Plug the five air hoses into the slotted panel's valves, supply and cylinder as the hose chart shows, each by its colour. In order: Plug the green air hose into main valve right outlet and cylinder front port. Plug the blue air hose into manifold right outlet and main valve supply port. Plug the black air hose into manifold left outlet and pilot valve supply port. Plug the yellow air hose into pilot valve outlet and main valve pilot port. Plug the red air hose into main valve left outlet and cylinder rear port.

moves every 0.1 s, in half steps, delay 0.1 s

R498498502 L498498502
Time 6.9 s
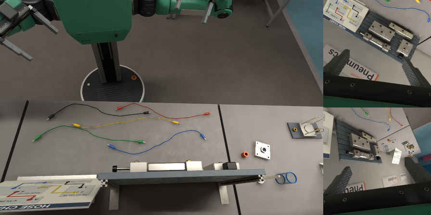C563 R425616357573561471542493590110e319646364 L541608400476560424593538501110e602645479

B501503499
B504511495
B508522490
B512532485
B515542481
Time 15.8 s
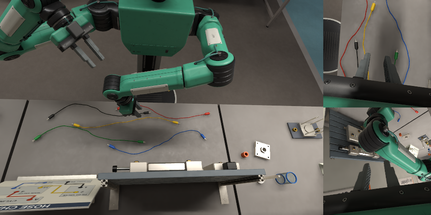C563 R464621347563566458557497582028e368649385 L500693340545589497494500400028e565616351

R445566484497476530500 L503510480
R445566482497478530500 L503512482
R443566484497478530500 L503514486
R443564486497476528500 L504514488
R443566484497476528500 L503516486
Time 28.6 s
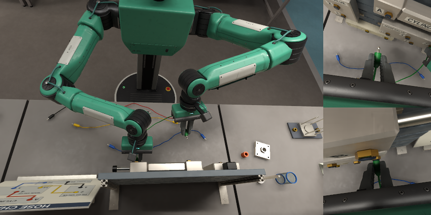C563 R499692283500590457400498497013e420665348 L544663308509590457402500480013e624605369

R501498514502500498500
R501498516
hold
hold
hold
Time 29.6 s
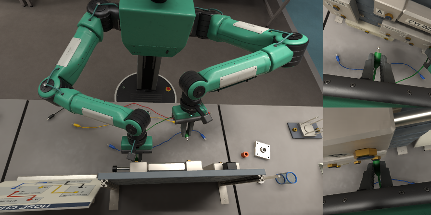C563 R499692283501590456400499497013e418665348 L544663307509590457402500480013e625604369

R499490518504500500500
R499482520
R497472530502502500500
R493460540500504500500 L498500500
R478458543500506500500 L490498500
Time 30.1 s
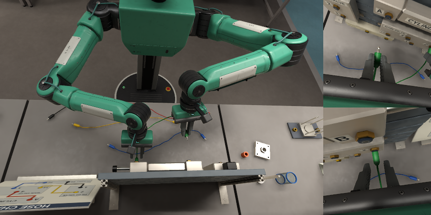C563 R498688289500591458400499498028e418664348 L544663307509590457402500480013e624604369

R460466543500506500500 L480498499500502500500
R438478546500508500500 L460500493
R420486551500508500500e425480533 L440502488500504500500
R406490551500510500500e414480543 L419504485500508500500
R402490548500510500500e416488549 L407504485500512500500
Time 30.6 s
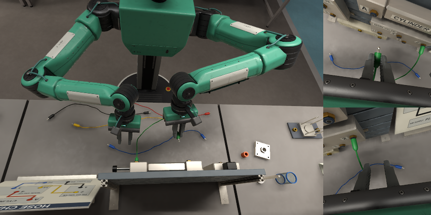C563 R484681301497590457400499505028e405660353 L534664305508590457402500482013e617604365

R399492540502510500500 L401504486498512500500
R401492532502510500500 L403504483498512502500
R411492527500508500500 L403504481500512502500
R427492521500506500500 L409504481500512502500e417510477
R449494516 L427508475498508500500
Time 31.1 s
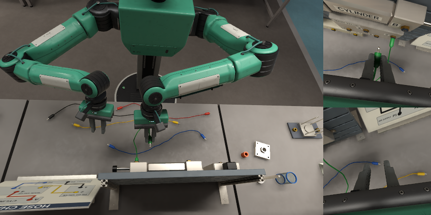C563 R458679310494590457401500513028e383658368 L507666300503590457400500493013e596606356

R470496511500502502500 L449508468498506500500
R490496506 L473508471
R500496502 L489504480500502502500
L498500492
L500498500
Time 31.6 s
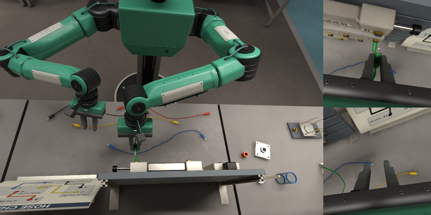C563 R452678312493590458401499514028e377657374 L497668293501590457400500497013e583609353

hold
hold
hold
R502498502
L504498502
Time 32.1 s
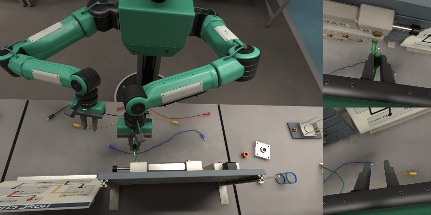C563 R452678312493590458401499514028e377657374 L496668293501590456400499497013e583609353

R502498502 L506498502
hold
hold
L502496504
hold
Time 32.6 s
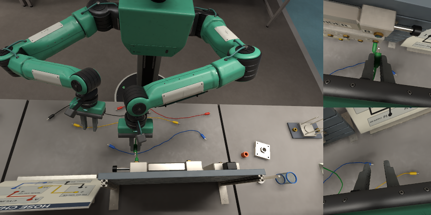C563 R452678312493590458401499514028e377657374 L497668293501590456400499497013e583609353

hold
hold
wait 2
L504500500
L508500498
L508500494
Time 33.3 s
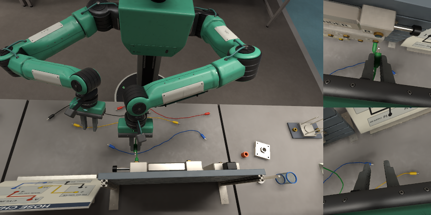C563 R452678312493590458401499514028e377657374 L497668293501590456400499497013e583609353

L508498490
L506498490
L504498490
L502498490
L502498488
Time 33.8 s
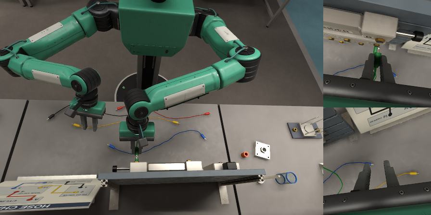C563 R452678312493590458401499514028e377657374 L498668290501590457400499497013e583610353

L503498484
L505498480
L505500474496500500500
L503502470494500500500
L505502464490500500500
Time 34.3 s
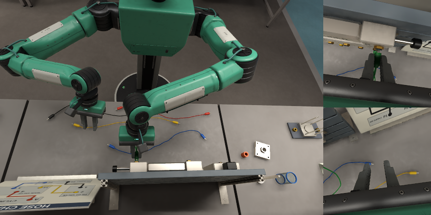C563 R452678312493590457401499514028e377657374 L498668286501590457400500497013e582612352

L504502458488500500500
L505502460488500500500
L504502458
hold
hold
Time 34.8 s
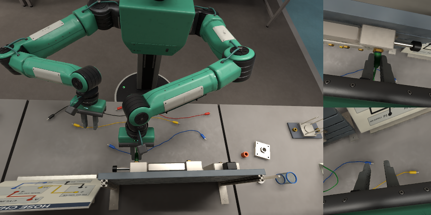C563 R452678313493590457401499514028e378657374 L498668285502590456400501497013e580613352

hold
L505502462
L503502472492500502500
L503502484496500504500
L502500498498500504500
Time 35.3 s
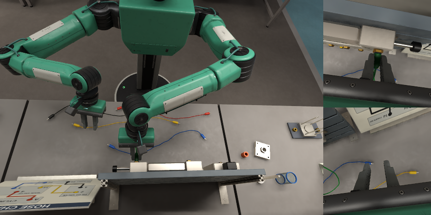C563 R452678313493590457401499514028e378657374 L498668285502590456400501497013e580613351

L502500508500500502500
L500500508
L500500508
hold
hold
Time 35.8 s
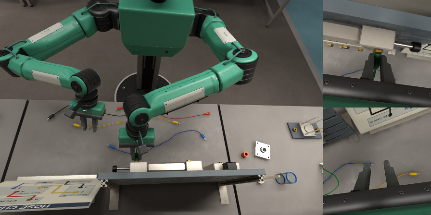C563 R452679312493590458401499514028e377657374 L499668285501590456400500497013e582612352

L502500506502500500515
L502498506
R502502502500502500500 L502492510
R502510502500508500500 L503482520
R498520502500518500500 L505472538500496502500
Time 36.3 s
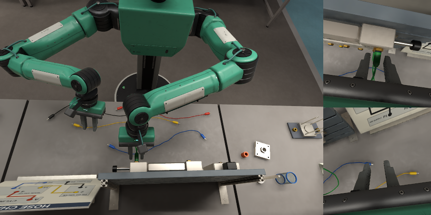C563 R452679312493590458401499515028e377657374 L498667286501590456400500497028e582611352

R496528504500528500500 L512466552500492502500
R496530504500534500500 L530480553500490500500
R496532504500536500500e514504488 L546504548502490500500
R496534504500536500500e510494490 L559524538502488500500
R496534504500536500500e512486488 L565534530500488500500
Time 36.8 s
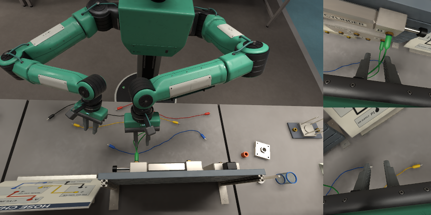C563 R450686312483590461408499540028e380660372 L504663297503590456400499491028e590606355

R494534504500538500500e510480488 L567538530500488500500
R494532504500538500500e511472486 L565538530502488500500
R494532506500538500500e513480486 L565538528502486500500e548510510
R494534506500540500500e515482483 L567540528500486500500e548510512
R496534506500538500500e517476483 L567538528500488500500e548510512
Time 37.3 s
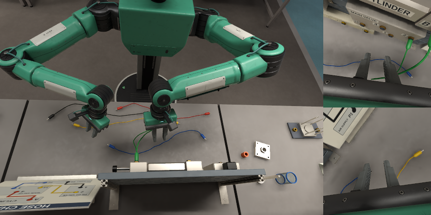C563 R449696313470590470428499569028e382654369 L522674304508590458402499479028e605608358

R496536506500538500500e517482483 L565540528502488500500
R498534504500538500500e521486481 L565538528502488500500
R500534506500538500500e521488481 L565538528500488500500
R502534506500538500500e525488479 L567538530500486500500
R504534504500538500500e527496479 L565540530500486500500
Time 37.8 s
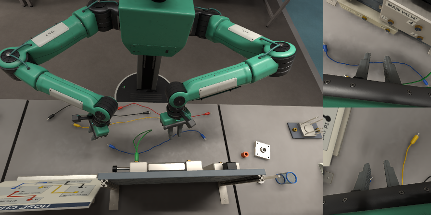C563 R447706314461590482458499591028e387649365 L539684311513590459405499468028e618611362

R506532502500538500500e527500479 L565540528500488500500
R508534504500538500500e527496479 L565538528500488500500
R510534504500538500500e529500479 L567540528502488500500
R514532501500538500500 L565540530502488500500
R516530499500538500500 L563538528500488500500
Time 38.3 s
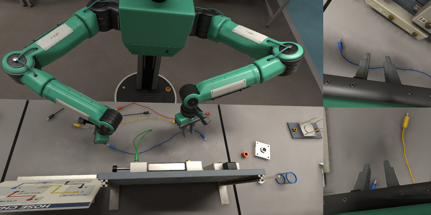C563 R449716314457590498493499600028e394648359 L557696318518591461410499457028e632616368

R520530499500538500500e535516479 L565540530500486498500
R526528497498538500500e539500477 L571544531500486498500
R532526495498534500500e541504476 L575548533500486500500
R534522493500526500500 L571552533500486500500
R532516491500518500500 L559546528500488500500
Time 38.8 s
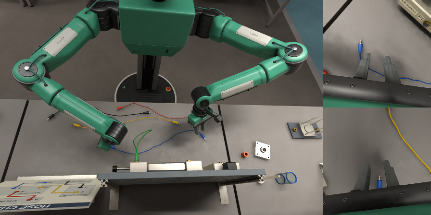C563 R455724313458590513528499596028e403651354 L576708325522591464416499446028e645623377

R522512493500510500500 L541536521
R512506498500504500500 L522522513
R506502500 L508508508500498500500
hold
R498498502 L498498502
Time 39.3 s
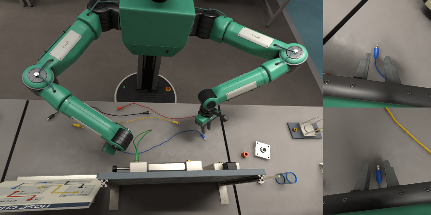C563 R461728311459590517536499593028e408654351 L586716330524591465419499441028e652629382

hold
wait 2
R498498502 L498498502
R496498502 L496498500
hold
hold
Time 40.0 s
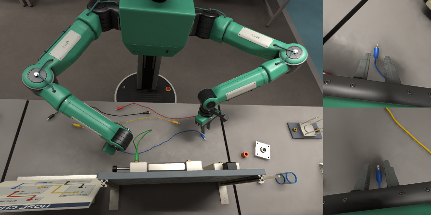C563 R461727312459590517536499593028e408654351 L586716330524591466420499441028e651629382

hold
R502500500498502500500 L500506500
R504502500 L502514498
R508504498 L504524496500498498500
R510508496 L506532494500496500500
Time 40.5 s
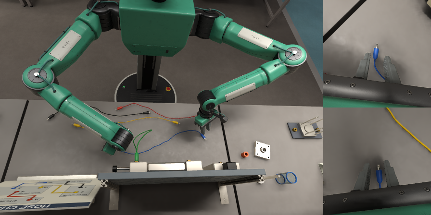C563 R461728311459590517537500593028e408654351 L586719329525591466420499440028e651630381

R514512495500502498500 L506540494500496500500
R516514495 L506546494500496500500e498542488
R516516495 L504544496e498544490
R512516496498500500500 L504536498500498500500
R508514498 L500526502
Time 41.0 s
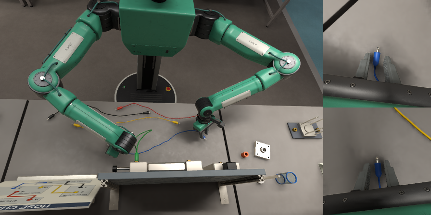C563 R465732309460590517538499593028e412656349 L587730327526591467422500438028e650638379

R504512500 L500518502
R502510502 L500512502
R500506502
L498502502
hold
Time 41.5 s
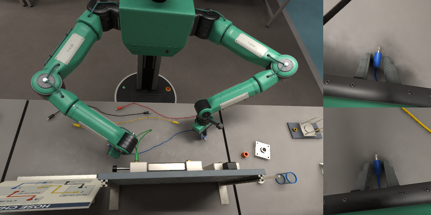C563 R466734309460590516538500593028e414658349 L587734327526591467422499437028e650640377

hold
R500502502500500500472 L498502502500500500472
hold
hold
L500502500
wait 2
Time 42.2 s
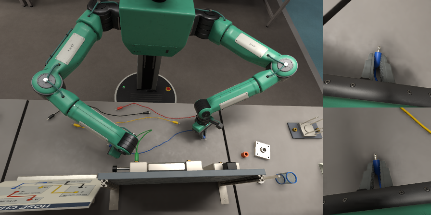C563 R466734309460590517538500593013e414658349 L587734327526591467422499437013e649640377

R494498502 L498498500
R486488505500498500500 L494492500
R473472515502494500500 L488478500500504500500
R457456532502488502500 L480462505500506500500
R448448548504480504500e449464522 L472452509500508500500
R450446564508472506500e455442520 L466448511500512500500
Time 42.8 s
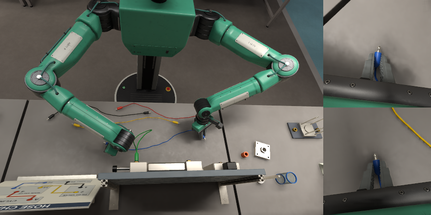C563 R461730312459590515533499594013e408655351 L585730327525591466421500439013e649639377

R469450573512466508500e473436515 L464450513500514500500e494482496
R497452578512464510500e498432504 L469454517500514500500e494478498
R519452579512464510500e522426495 L475454517500514500500e494472500
R529450577512464510500e532428491 L483452519500512500500
R541452569512464508500e546442486 L495452520500512500500
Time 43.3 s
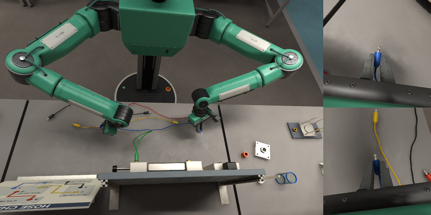C563 R456716331449586509503492600013e402637354 L577717331521591463414500450013e648631377

R554452556512462508500e567438482 L503452518500512500500
R568454542510464510500e585440477 L509456514500512500500
R579456531510464510500e603436478 L514456509500512500500
R581460525512462508500e601446484 L516460501500512500500
R581462523512462508500e602448492 L518464489500510500500
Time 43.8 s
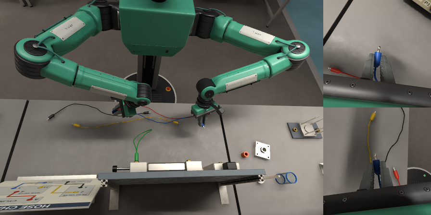C563 R472704344442581498470481594013e421620350 L578705334517591461408500460013e653626385

R583466517512464508500e602450498 L517472481500510500500
R586470507510464508500e600470498 L515480473500510500500
R590478497510464506500e600472504 L511490472500508500500
R590486489510464506500e603470512 L505496468498508500500
R589490483510464508500e594490509 L499500470498508500500
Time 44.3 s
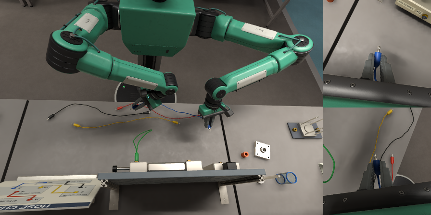C563 R496695347439578486442468575013e449608349 L583699329513591460405499468013e656624390

R589492479510462508500e582510505 L497502474500508498500
R583494465510462506500 L495504474500506498500
R570500447510464506500 L495506478500506500500
R552504430510464506500 L493504480498506500500
R531510417510462508500 L493504482498506500500
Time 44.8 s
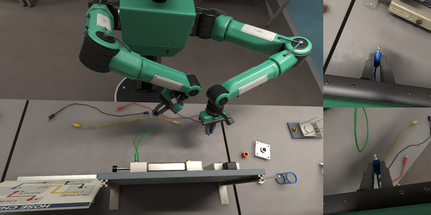C563 R519694337441576473423457548013e470609351 L582700321510591459403500475013e655625388

R513514407510462508500 L493504482500504500500
R499518406510462506500 L493504484500504500500
R483522405508464506500 L493504486
R464528403508466506500e461532481 L495504486500502500500
R457526408508472504500 L495504486500502500500
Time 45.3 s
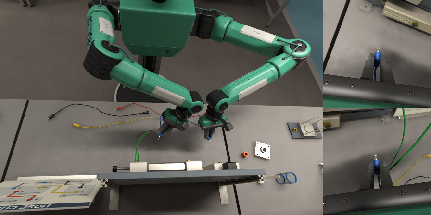C563 R523699313447576461416448515013e470615349 L581702316509590458402499479013e653626385

R457522416504482502500 L494504488
R467514431502488502500 L496502490
R480506455 L498500494
R489502476500496500500 L498498500500502500500
L498498502
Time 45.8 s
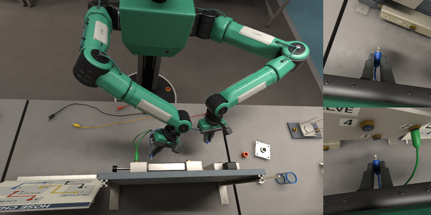C563 R514704293452576457416446498013e462621346 L580703312508591458402499480013e652627383

hold
hold
hold
R494494500
R492490496
R492490492
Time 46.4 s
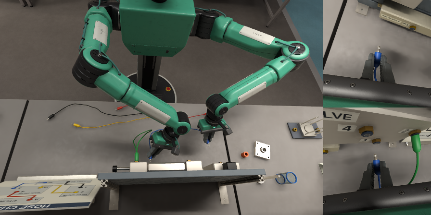C563 R513704291452576456416446498013e462621345 L580703312508591458402499480013e652627383

R494494490500502502500
R496496488
R499498486500500500500
R500498488
R500498488
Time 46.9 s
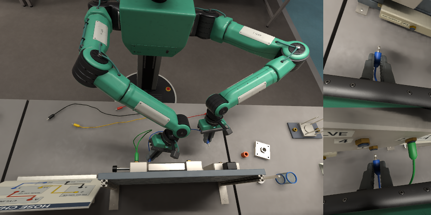C563 R512703288451576457416445498013e462621345 L580703312508591458402499480013e652627383

R499498484
R499498480
R499498474496498500500
R499498470494496498500
R499498464490494498500
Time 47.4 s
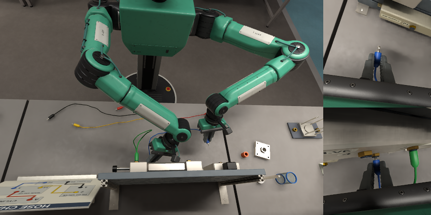C563 R512703285451576458417445498013e463623345 L580703313508591458402499480013e652627383

R498498458488492498500
R499498460
R498498456
hold
hold
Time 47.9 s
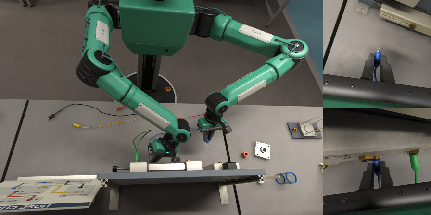C563 R512703283451576456417445497014e464624345 L580703313508590458402499480013e652627383

hold
R499500464
R499498474492496498500
R497498486496498498500
R498498500498498498500
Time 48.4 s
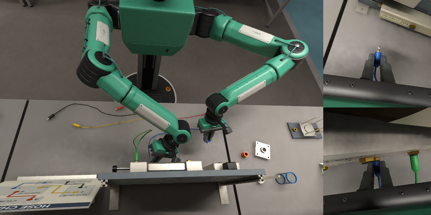C563 R512703283451575456417444498013e464624345 L580703313508591458402499480013e652627383

R498498510500500498500
R498496512
hold
hold
R498496508502500500515
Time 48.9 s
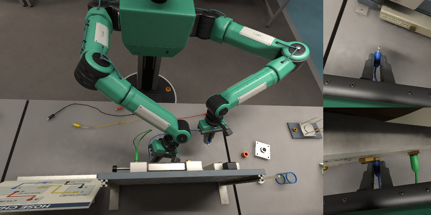C563 R512703283451576456416445498013e463622345 L580704312508591459402499480013e652627383

R500496506
R503490514500502498500
R505484522
R514474542500502496500
R522462561500504492500
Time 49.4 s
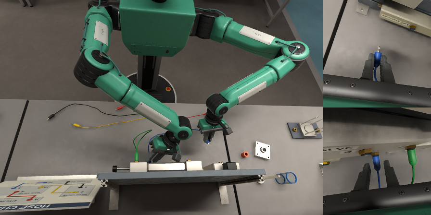C563 R514700286452576457416446498028e463621345 L580703312508591458402499480013e652627383

R525452583500506490500
R526452597500506488500 L496496502
R524458603499508482500 L490500500
R516464605499510478500 L478506495
R500468608497512474500 L460512487500502500500
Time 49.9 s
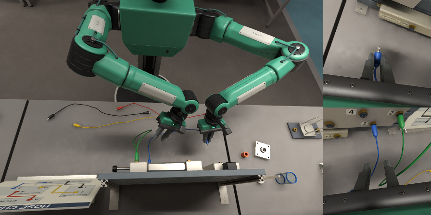C563 R522689310460581458410457504028e459611349 L579704312508591458402499480013e651627383

R484474611497514470500e444468510 L441518482498504500500e452500452
R468480601499514470500e434474510 L423522479498508500500
R453488592499512472500 L409528477500510500500
R430498567499512472500 L403530477500512500500
R411508541499514472500 L403530475498512500500
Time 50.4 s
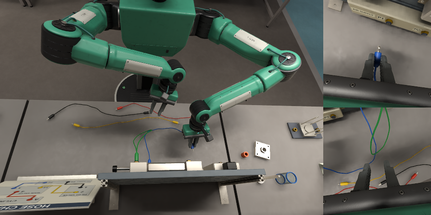C563 R515684336477588459403482515028e444603352 L560710307505591458401499486013e639627369

R409512525501512474500 L403530473498510500500
R419514519501508480500 L407530473500510500500
R440510512500506488500 L425526469500510500500
R464504507e459506516 L449522464498508502500
R486500505 L473516469498504502500
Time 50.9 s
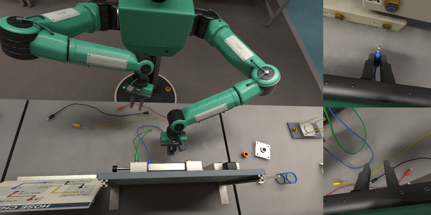C563 R495687341490591459403500523028e414608357 L537719299502591458400500496013e619633356

L489508480
R502498502500500500500 L498502490
hold
hold
L500496502
hold
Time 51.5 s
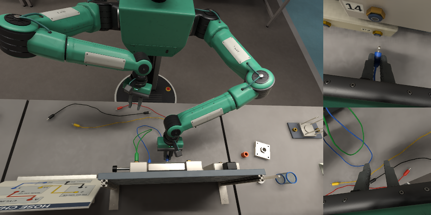C563 R494687342490591459403500523028e412607358 L534721294500590457400499497013e614636353

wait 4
L504498502502500500500
L508498498
L510496494
L508498492500502500500e498494500
L504498488e496500498
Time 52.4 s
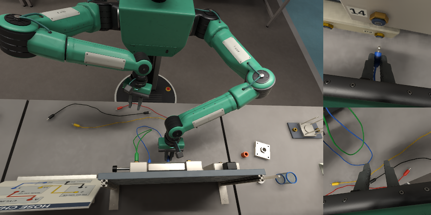C563 R494687341490591459403500523028e412607358 L536720294500591458400499497013e615636353

L500498488500500500500e492502496
R500500502 L500498488e494508496
L502498488e494508496
L503498486e494508496
L501498480e488504494
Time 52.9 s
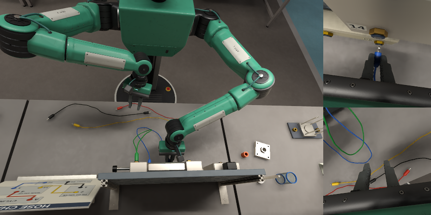C563 R494687341490591459403500523028e412607358 L536720290500591458400499497013e614636353

L501498476496500500500
L501498470492500500500
L501500466490500500500
L502500458488500500500
L503500462
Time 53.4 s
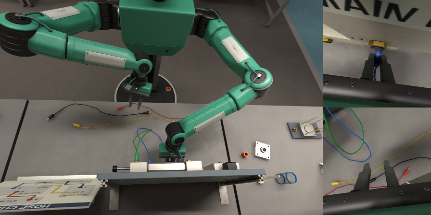C563 R494687342490591459403500523028e412607358 L536721286500590457400499497013e612637352

L503500460488500500500
hold
hold
hold
L503500462
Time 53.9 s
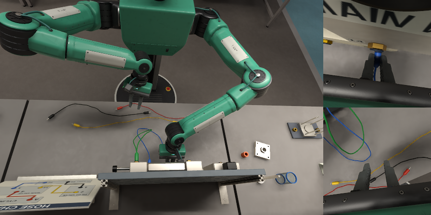C563 R494687342490591459403500523028e412608358 L536721286501590457400499497013e611637352

L501498472492500500500
L501498486496500500500
L500498498498500500500
L498496508502500502500
L498496508
hold
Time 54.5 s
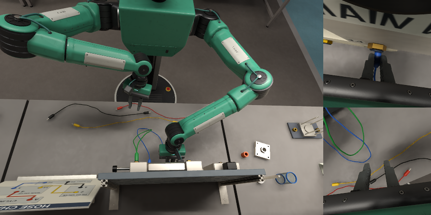C563 R494687341490591460403500524028e412607358 L536721286501591458400499497013e612636352

L498496508500502500500
hold
L498498508500500500515
L498496506502500500500
R498498504
